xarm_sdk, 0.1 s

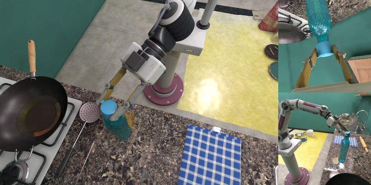R 776 -90 1223, 77 -42 -48, 48 87 1, 50. Camera 888 46 1609, -41 -17 -90, -30 95 -4
arm.set_servo_cartesian([776.2, -90.5, 1222.5, 179.2, 61.3, 150.3])
arm.set_gripper_position(294)

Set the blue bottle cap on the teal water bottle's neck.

arm.set_servo_cartesian([780.2, -93.4, 1220.5, 180.0, 54.6, 151.0])
arm.set_gripper_position(237)
